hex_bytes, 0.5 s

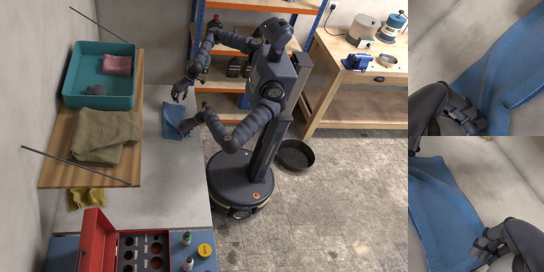R 30 1339 1527, 0 100 0, -80 0 -59, 29, tips 15 25 124, 21 69 126, 4 69 125, -13 70 121, -27 72 109. L 73 1379 1285, 0 100 0, 100 0 -3, 6, tips 15 -37 123, 21 -58 126, 4 -58 125, -13 -59 122, -29 -61 110. Base. Camera 2204, 10 73 68, 99 -13 0

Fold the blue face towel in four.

800800800800800800B0E80080080080080080080080080080080080080080080080684D807800800800B397FF8268008037E37EE8007CB7F98097E08008097E27F9800800800
